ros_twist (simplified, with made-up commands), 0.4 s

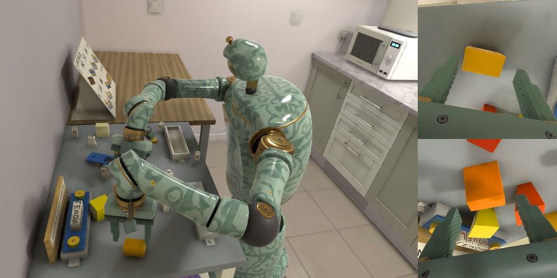R 555 179 79, 19 40 -90, -91 42 0, 66. L 529 409 74, 1 0 -100, 98 -20 1, 66. Base. Camera 494 915 689, -21 -82 -53, -98 17 11

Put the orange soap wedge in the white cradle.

right_twist: {linear: {x: 0.007, y: 0.013, z: -0.044}, angular: {x: 0.00, y: 0.00, z: -0.03}}
right_gripper: {position: 0.066}
left_twist: {linear: {x: 0.000, y: 0.000, z: 0.000}, angular: {x: 0.00, y: 0.00, z: 0.00}}
left_gripper: {position: 0.066}
cmd_vel: {linear: {x: 0.000, y: 0.000}, angular: {z: 0.000}}
